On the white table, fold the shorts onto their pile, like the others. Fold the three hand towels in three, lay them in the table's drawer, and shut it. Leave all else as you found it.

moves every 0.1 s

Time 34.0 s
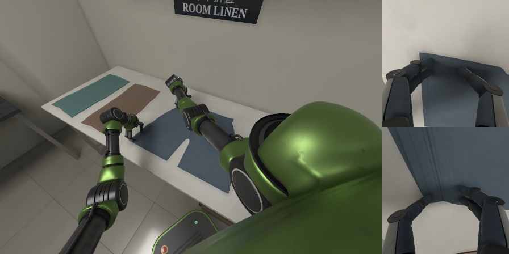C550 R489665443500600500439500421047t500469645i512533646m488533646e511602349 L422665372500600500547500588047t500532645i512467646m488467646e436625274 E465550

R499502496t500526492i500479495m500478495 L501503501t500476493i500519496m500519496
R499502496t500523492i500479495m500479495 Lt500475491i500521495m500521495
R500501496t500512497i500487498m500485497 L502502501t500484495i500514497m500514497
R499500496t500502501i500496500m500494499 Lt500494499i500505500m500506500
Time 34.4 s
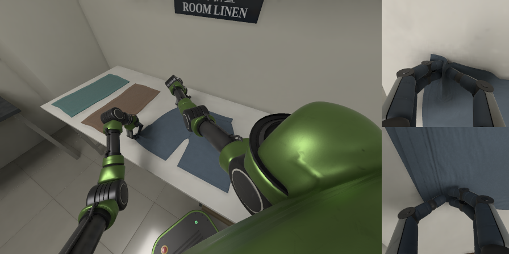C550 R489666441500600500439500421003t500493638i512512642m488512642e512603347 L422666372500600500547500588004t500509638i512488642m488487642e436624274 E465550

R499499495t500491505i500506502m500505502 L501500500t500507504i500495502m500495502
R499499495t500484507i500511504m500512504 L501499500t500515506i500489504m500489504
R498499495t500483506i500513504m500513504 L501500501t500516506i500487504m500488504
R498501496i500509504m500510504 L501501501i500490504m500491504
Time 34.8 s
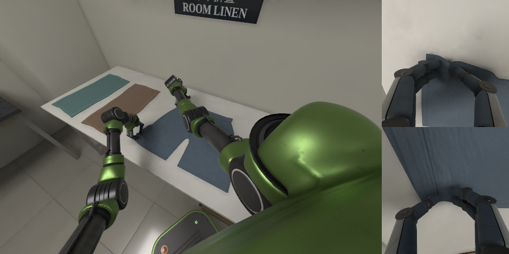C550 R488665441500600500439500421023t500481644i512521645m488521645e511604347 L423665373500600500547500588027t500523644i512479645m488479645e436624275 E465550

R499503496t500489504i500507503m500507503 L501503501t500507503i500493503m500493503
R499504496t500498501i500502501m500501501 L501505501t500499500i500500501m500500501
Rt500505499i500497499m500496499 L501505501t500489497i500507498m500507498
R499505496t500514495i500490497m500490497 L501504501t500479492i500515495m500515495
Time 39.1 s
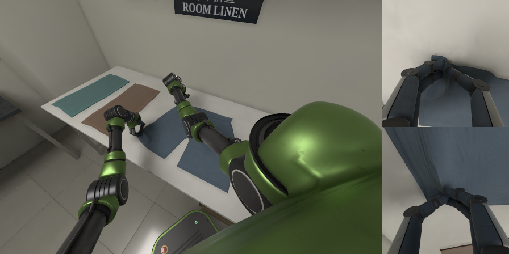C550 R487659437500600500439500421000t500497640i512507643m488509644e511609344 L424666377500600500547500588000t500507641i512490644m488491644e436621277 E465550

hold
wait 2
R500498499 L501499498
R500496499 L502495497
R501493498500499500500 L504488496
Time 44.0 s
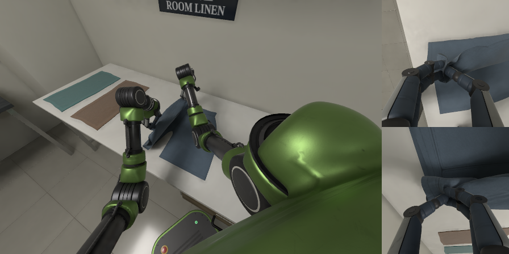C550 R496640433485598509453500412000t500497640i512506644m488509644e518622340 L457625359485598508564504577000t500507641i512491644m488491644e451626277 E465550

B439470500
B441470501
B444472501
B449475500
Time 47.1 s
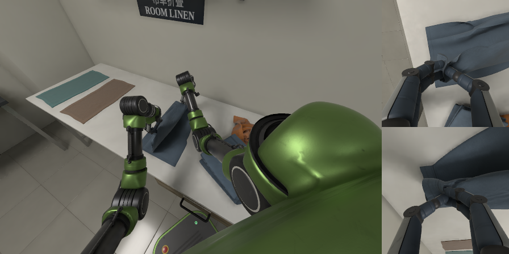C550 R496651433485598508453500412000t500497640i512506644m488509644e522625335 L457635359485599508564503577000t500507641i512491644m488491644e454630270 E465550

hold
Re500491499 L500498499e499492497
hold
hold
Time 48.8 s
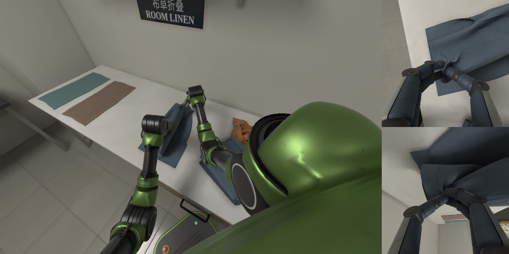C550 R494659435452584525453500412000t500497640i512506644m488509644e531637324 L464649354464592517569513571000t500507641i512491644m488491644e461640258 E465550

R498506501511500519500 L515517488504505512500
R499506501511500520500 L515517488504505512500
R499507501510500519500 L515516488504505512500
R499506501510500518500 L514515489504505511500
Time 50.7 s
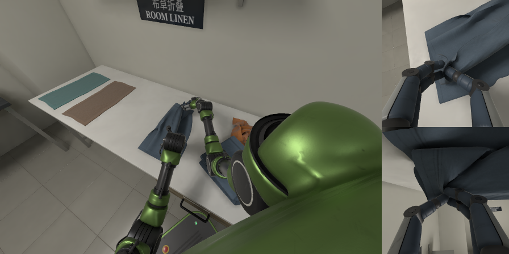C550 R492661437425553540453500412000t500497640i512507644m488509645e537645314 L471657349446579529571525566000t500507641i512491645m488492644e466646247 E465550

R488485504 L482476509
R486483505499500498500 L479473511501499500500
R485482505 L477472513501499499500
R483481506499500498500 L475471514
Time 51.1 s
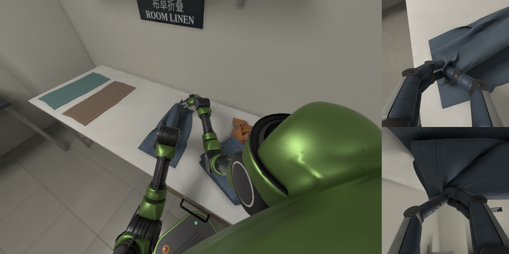C550 R488657439426554539453500412000t500497640i512507644m488509645e535643317 L465650353445579529570524567000t500507641i512491645m488492644e465644251 E465550

R482482506 L475472513
R482482507499500498500 L474472514501499500500
R482483507 L473473514
R481483507499501498500 L473473514501499500500
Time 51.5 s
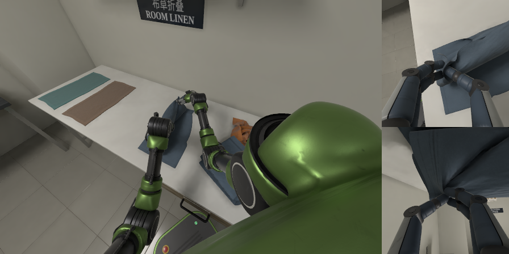C550 R483652441427556538453500411000t500497640i512507644m488509645e533640321 L458642357446579529570524567000t500507641i512491645m488492644e463640257 E465550

R481483508 L472474514501498500500
R480483509499500498500 L472475514
R479484509499500498500 L471475515502498499500
R479484509499500497500 L471476515
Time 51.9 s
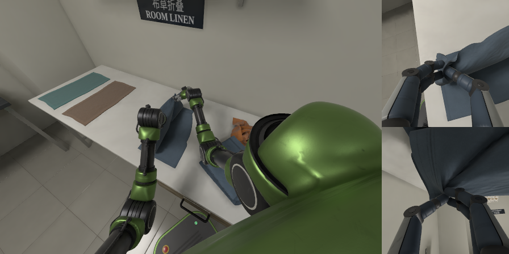C550 R476647444428558538453500412000t500497640i512507644m488509645e529636326 L449634362445579529569523569000t500507641i512491645m488492644e460636264 E465550

R479485509 L470476515502498499500
R478485509499500497500 L470477515
R478486510 L470478515
R477485511499500497500 L469479515501498500500
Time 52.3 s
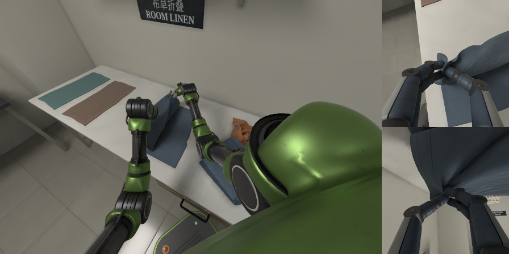C550 R470643447430561537453500412000t500497640i512507644m488509645e525631330 L440627367446579529568521570000t500507641i512491645m488492644e456631269 E465550

R477487511 L469480515502498500500
R476487511499500498500 L469480515502498499500
R478488510499500498500 L471482514
R479488509499500498500 L473484512501499499500
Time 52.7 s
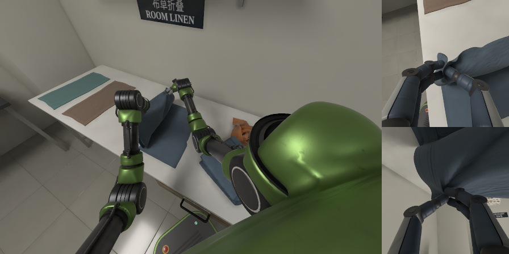C550 R463640451431563537453500412000t500497640i512507644m488509645e521625335 L430621372446579529567520572000t500507641i512491645m488492644e451626275 E465550

R484491506 L479487509501499500500
R488493505 L483490507
R493495502500500499500
L495496501
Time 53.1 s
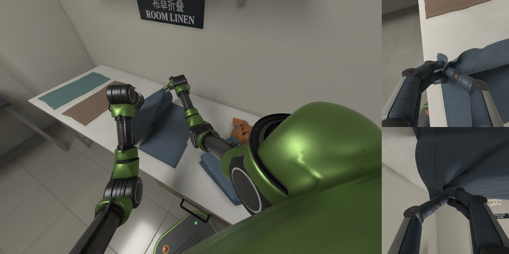C550 R459638453432564536453500412000t500497640i512507644m488509645e518621338 L425618375445579529566519573000t500507641i512491645m488492644e449623277 E465550

hold
hold
hold
hold
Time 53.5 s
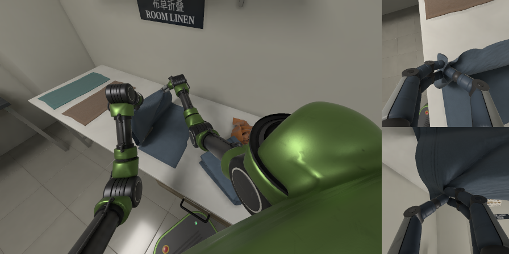C550 R458638453432564536453500412000t500497640i512507644m488509645e518620338 L424618376445579529566519573000t500507641i512491645m488492644e448622277 E465550

hold
hold
hold
hold
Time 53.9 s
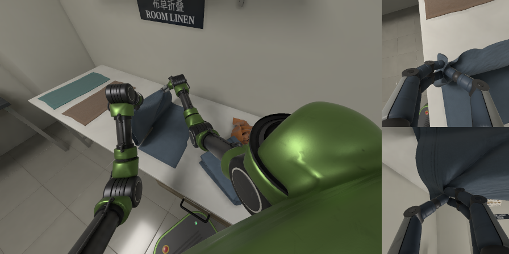C550 R458638453432564536453500412000t500497640i512507644m488509645e518620338 L424618376445579529566519573000t500507641i512491645m488492644e448622277 E465550

hold
hold
hold
hold
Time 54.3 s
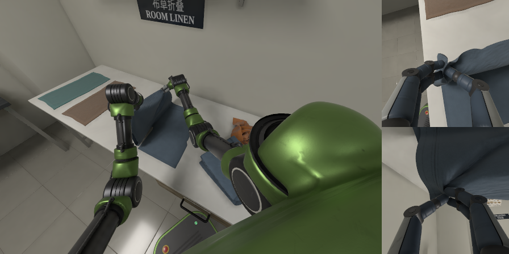C550 R458638453432564536453500412000t500497640i512507644m488509645e518620338 L424618376445579529566519573000t500507641i512491645m488492644e448622277 E465550

hold
hold
hold
hold
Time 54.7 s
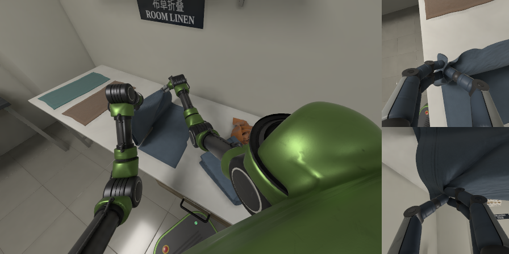C550 R458638453432564536453500412000t500497640i512507644m488509645e518620338 L424618376445579529566519573000t500507641i512491645m488492644e448622277 E465550

hold
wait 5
R502500497 L503501496
R505502495500500501500 L506503494
R510504493501500501500 L512507491
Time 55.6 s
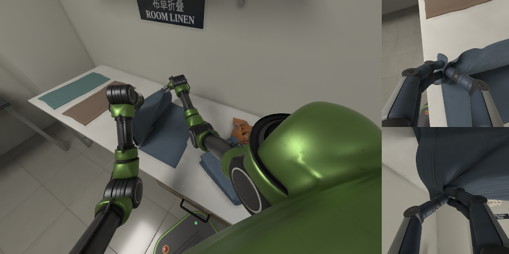C550 R459638453432564536453500412000t500497640i512507644m488509645e518621338 L425618375445579529566519573000t500507641i512491645m488492644e449623277 E465550

R515507491501500502500 L517511489500501500500
R519510489502500503500 L522516486
R521511488 L525519484499501500500
R521513487502500503500 L526521483499501500500
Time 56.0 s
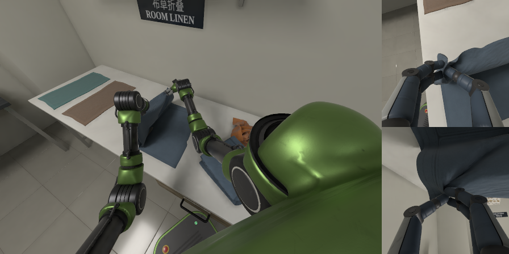C550 R464641450430562537453500412000t500497640i512507644m488509645e522626334 L432623371446579529567520572000t500507641i512491645m488492644e452627273 E465550

R519514488501500503500 L526523484
R518515489501500503500 L526525484499501501500
R517515490501500503500 L525526484
R516515490 L525527485500502501500
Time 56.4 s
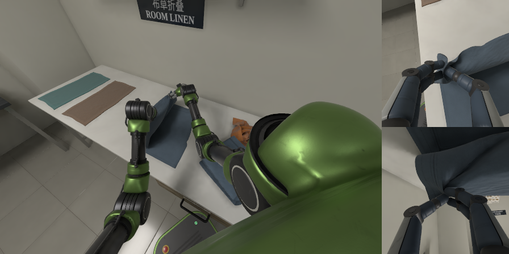C550 R470646447428559538453500412000t500497640i512507644m488509645e525632330 L440631367445579529567521571000t500507641i512491645m488492644e456632268 E465550

R514515491501500502500 L523527485500502501500
R513516491501500502500 L523528485500502501500
R513516492502500502500 L522528485500501502500
R513516492502500502500 L523529485499501502500
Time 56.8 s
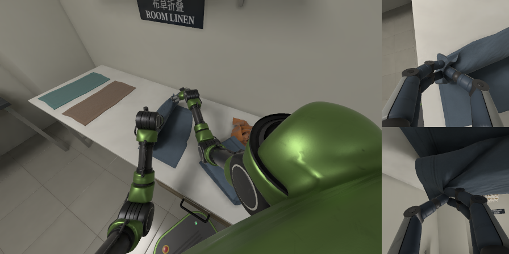C550 R474652445427557538453500412000t500497640i512507644m488509645e528635326 L447640363445578530568522570000t500507641i512491645m488492644e459638261 E465550

R513515492502500502500 L523528486
R513515492501500502500 L523528486499502501500
R514514492501500502500 L523528485500502501500
R513514491 L523528485
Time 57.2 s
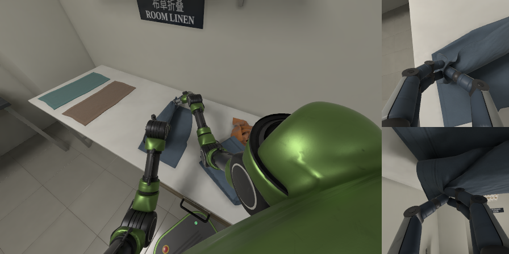C550 R478657443426555539453500412000t500497640i512507644m488509645e531638323 L454649359444577530569524569000t500507641i512491645m488492644e461642255 E465550

R513513491 L524527485500501501500
R513513491 L524527485500501502500
R514513492 L524527485
R514512492501500501500 L524528485500501502500
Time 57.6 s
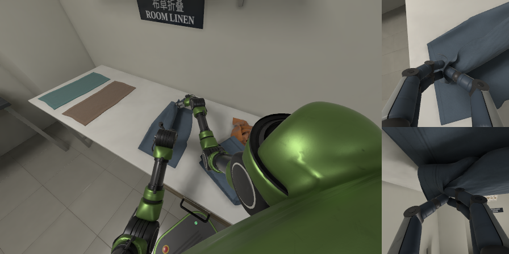C550 R483661441426554539453500412000t500497640i512507644m488509645e533641320 L461658355443576531569525568000t500507641i512491645m488492644e463645249 E465550

R513512492 L524527485
R513512492 L524527485500501501500
R513510492 L524526485500501501500
R512510493 L522525485
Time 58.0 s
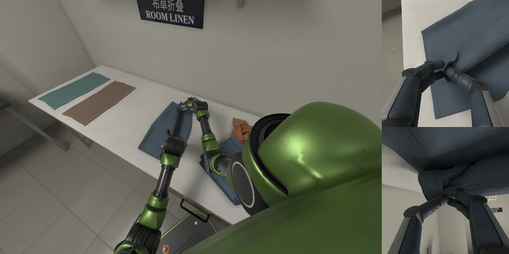C550 R487665439425554539453500412000t500497640i512507644m488509645e535643317 L469667351442575531569526567000t500507641i512491645m488492644e465647244 E465550

R511508493 L521522487500501501500
R508506495 L516518489500501501500
R506504496 L513513491
R504502497 L507508494
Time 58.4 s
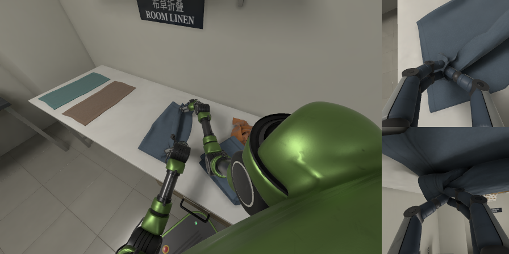C550 R489667438425553539453500411000t500497640i512507644m488509645e536644315 L474672348441575531570527567000t500507641i512491645m488492644e466649240 E465550

hold
hold
R500499499
L500499498
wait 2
R502499497 L503499497
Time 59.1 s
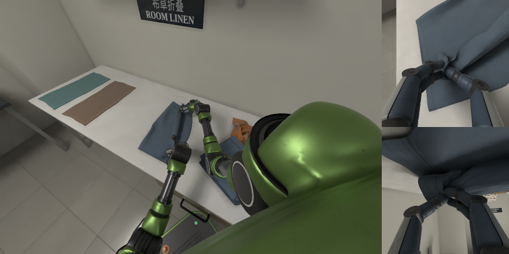C550 R490668437425553539453500411000t500497640i512507644m488509645e537644314 L475673348441575532570527567000t500507641i512491645m488492644e466649240 E465550

R505500495t500516491i500485493m500482492 L506499496t500480489i500518491
R510500492t500512494i500489495m500486494 L510499495t500482490i500517492m500516492
R513500490t500510496i500490496m500488495 L512499494t500483491i500516493m500515493
R513500490t500505499i500494498m500492497 L512498494t500488495i500512496m500510496
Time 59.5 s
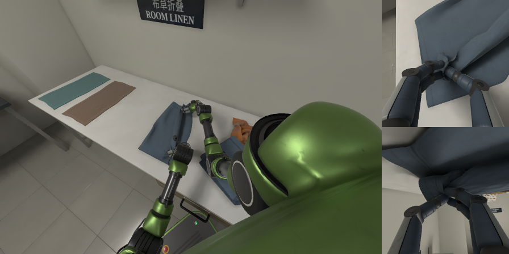C550 R492668436425553540453500412000t500497640i512507644m488509645e538645313 L477673347441575531570527567000t500507641i512490645m488492644e467649239 E465550

R511500491t500494503i500503501m500501500 L511498494t500501501i500501500m500499500
R508500493500500501500t500486504i500509502m500506501 L508498495t500510504i500494502m500493502
R506499495t500486504 L505499496t500512504i500492502m500491502
Rt500486503i500510501m500509501 L503499497t500513503i500490501m500490502
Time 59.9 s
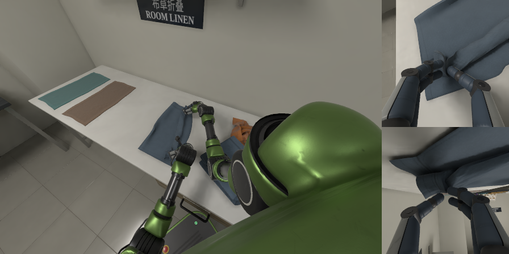C550 R495668434425553540453500412010t500487644i512514646m488514646e539647310 L480673346441575531570527567011t500515645i512486646m488486646e468649239 E465550

R502499497t500494501i500505500m500505500 L502499498t500505501i500495500m500495501
R502498497t500493500i500506500m500507500 L502498498t500505500i500494500m500494500
R502498497t500496500m500504500 Li500496500m500496500
R502498497t500494500i500506500m500506500 L502498498t500505500i500494500m500494500
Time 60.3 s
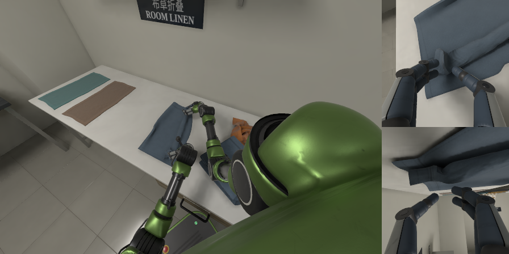C550 R496668433425553540453500412026t500478645i512521646m488521646e539647310 L481673345441575531570527567026t500522646i512479647m488479647e468649239 E465550

R502498498 L502498498t500503500i500497500m500497500
R502498498t500495500i500506500m500506500 L502498498t500506500i500494500m500494500
R502497497500500499500 L502497497t500503500i500497500m500497500
R506494495498500496500t500495500i500505500m500505500 L504494495498500497500t500505500i500494500m500495500
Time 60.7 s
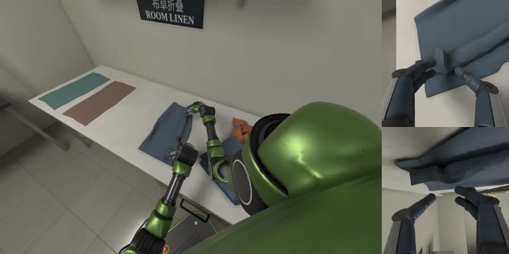C550 R497668433425553539453500412038t500472646i512527647m488527646e539647310 L481673345441575531570527567037t500528646i512474647m488473647e468649239 E465550

R509489492496500492500i500504500 L507489492497499493500i500497500
R514481488494500489500t500496500i500504500m500504500 L511480488495499489500t500505500i500495500m500495500
R517475484493500486500t500496500i500504500m500504500 L514471484494498486500t500503500i500497500
R518469482492500484500 L514464483493498485500t500504500i500496500m500496500
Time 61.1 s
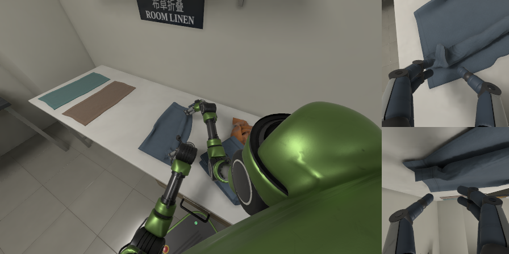C550 R500664430431562537453500412047t500467646i512531647m488531646e539647310 L484668342448581528571523566046t500532646i512469647m488469647e468648240 E465550

R518465481491500483500t500496500i500504500m500504500 L512460484492498484500i500497500m500497500
R515463482491500482500 L507460488492498484500t500503500i500497500m500497500
R512463484490500481500t500497500i500503500m500503500 L503460493492498485500t500503500i500497500m500497500
R510463486489500481500 L500462496493498485500i500497500
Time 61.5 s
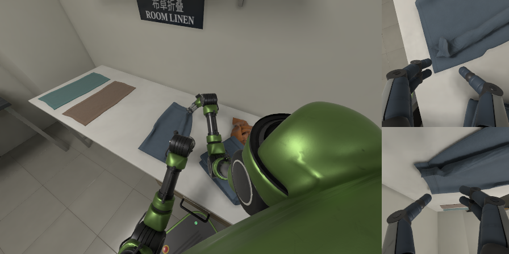C550 R506654425444577530453500412054t500464646i512535646m488535646e538645313 L488656338463591520573516566053t500536646i512466647m488465647e469646246 E465550

R508464488489500481500t500498500i500502500m500502500 L499463498493498486500t500503500i500497500m500497500
R506466489490500482500i500502500 L499467499494498487500
R504468491491500483500m500502500 L499470499495498489500
R503473492492500486500t500499500 L499476499496498491500i500499500
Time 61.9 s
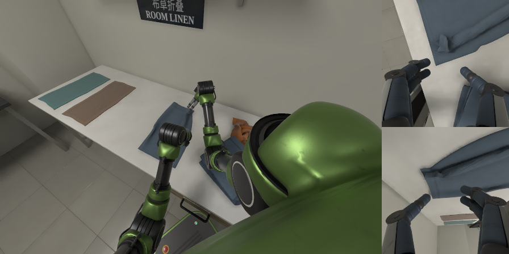C550 R508644421460589521453500412058t500462646i512537646m488537646e535640322 L488646338476596513574510567058t500538646i512463647m488463647e468642253 E465550

R501479494494500489500 L499481499497499494500
R500487496 L499488499498499496500
hold
L500497498499500499500
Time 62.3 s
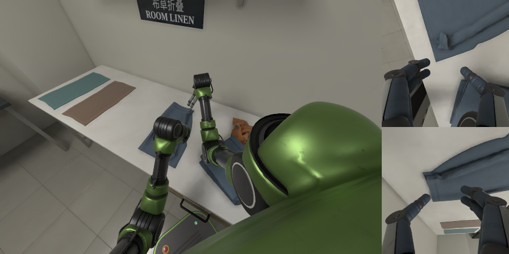C550 R509639420469594516453500412059t500461646i512537646m488537646e532636326 L488641338481598510573507567058t500539646i512463647m488463647e468640256 E465550

hold
hold
hold
R497500498500500499500t500499500i500502500m500501500 L497500503500499499500t500501500i500499500m500498500
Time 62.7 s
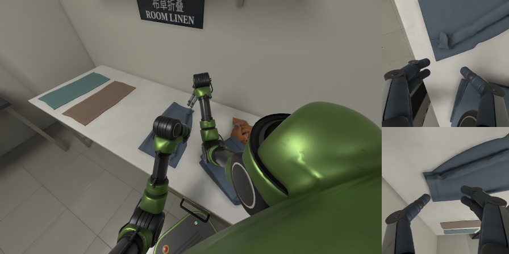C550 R509639420469594516453500412059t500461646i512537646m488537646e532636326 L488641338481598509574508567059t500539646i512463647m488463647e468640256 E465550

R493501498499499498500t500497500i500504500m500503500 L494501507500498499500t500503500i500496500m500496500
R487503497499497496500t500497500 L490503513500497498500
R483505497498496495500t500496500i500504500m500504500 L486504517499496497500t500504500i500496500m500497500
R478508496498495493500t500496500i500504500m500504500 L483507521499496496500t500504500i500496500m500496500
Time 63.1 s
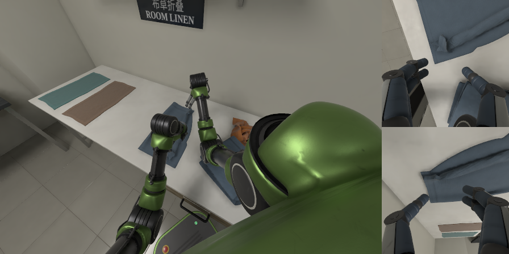C550 R505640420472595514456500410067t500458646i512541646m488541646e530636326 L485642342483598508572506570066t500542646i512459647m488459647e466639258 E465550

R476510496497495492500t500496500m500504500 L480508524499495495500t500504500i500496500m500496500
R474512496497494492500t500495500i500504500m500505500 L480510525499494495500t500505500i500495500m500495500
R474513496497494492500i500504500 L480512526499494495500
R475515496497494492500t500495500i500505500m500505500 L480514524498494495500t500505500i500495500m500495500
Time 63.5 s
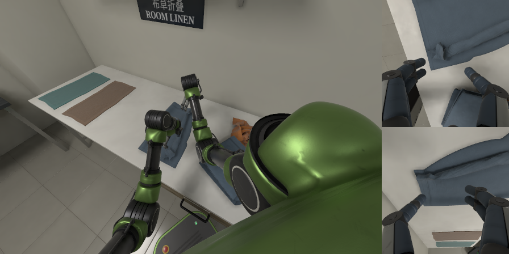C550 R498644419480598509461501408076t500453646i512546647m488546646e526635326 L479646350488599505567504574076t500547646i512454647m488454647e463637262 E465550

R476516496497494491500i500504500 L481515523498494495500t500504500i500496500m500495500
R477517496497494491500t500495500i500506500m500506500 L482515521499493495500t500505500i500495500m500495500
R478518495497494491500i500504500m500504500 L483517519499493495500t500504500i500495500m500496500
R479519495497493492500t500495500i500506500m500506500 L484518517499494495500t500505500i500495500m500495500
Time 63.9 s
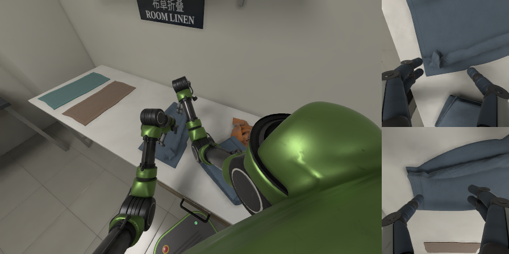C550 R491650417489599505467501405087t500448646i512551647m488551646e521633326 L474651357493600503562502578087t500553646i512448647m488449647e460635265 E465550

R481520495497494492500i500504500m500504500 L484518516499494495500t500505500i500495500m500495500
R482520496497494492500t500494500i500505500m500506500 L485519514499494495500t500505500i500495500m500495500
R483521496497494492500t500496500m500504500 L485520512499494495500t500504500m500496500
R482526496498495494500t500497500i500503500 L485525511499495496500
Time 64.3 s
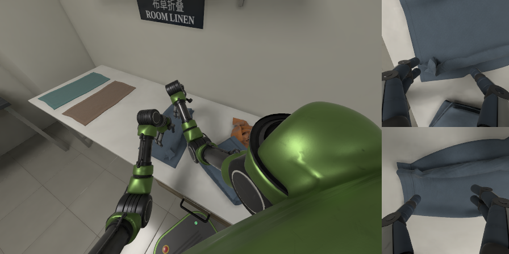C550 R486657416498600501474500403098t500442646i512556647m488557647e517632326 L469657362499600501557500582098t500558646i512443647m488443647e457634266 E465550

R481531495499497496500 L484530510
R482536494 L485536509
R484539494 L487539508
R490538495 L492538505
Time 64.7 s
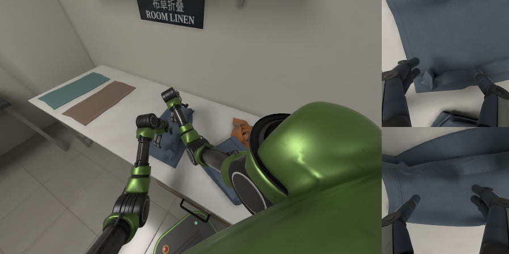C550 R480668415500600500476500403099t500441646i512558647m488557647e515633324 L465668365500600500556500583099t500559646i512443647m488442647e455634266 E465550

R496534496 L497535501
R502527496 L502528498
R505519495 L505520496
R505511496 L505511496
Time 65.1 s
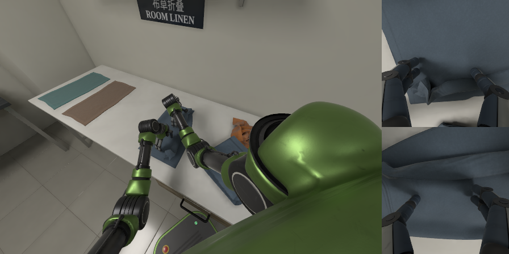C550 R481677414500600500476500403099t500441646i512558647m488557647e516635322 L465677365500600500556500583099t500559646i512443647m488442647e454635265 E465550

hold
hold
hold
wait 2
R502499498 L502499498
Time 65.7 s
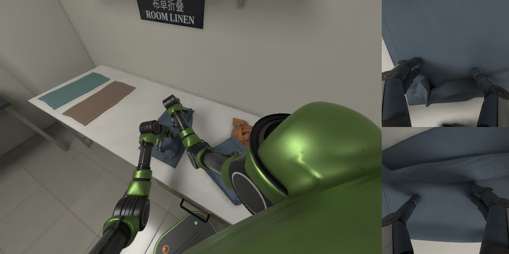C550 R481678414500600500476500403099t500441646i512558647m488557647e517636321 L466678365500600500556500583099t500559646i512443647m488442647e455636264 E465550

R504499497 L504499497
R507499496 L507499495
R510499495 L509499493
R513499495 L512499491
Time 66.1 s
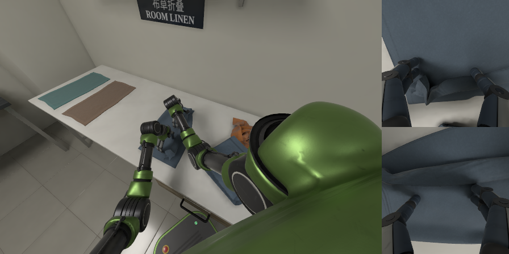C550 R483678414500600500476500403099t500441646i512558647m488557647e518637320 L468678364500600500556500583099t500559646i512443647m488442647e455636263 E465550

R515498495 L514499490
R516498494 L515499490
R516499494 L515499490
R516500493 L515499490t500497500i500503500m500502500
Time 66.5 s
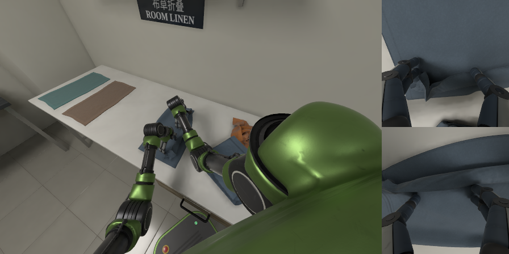C550 R488678412500600500476500403099t500441646i512558647m488557647e520639318 L472678361500600500556500583099t500559646i512443647m488442647e457638261 E465550

R516499494 L516499490t500493500i500506500m500505500
R516499494 L516499490t500491501i500507501m500506501
R517499494 L516499490t500494500i500505500m500505500
R517499494 L516500489
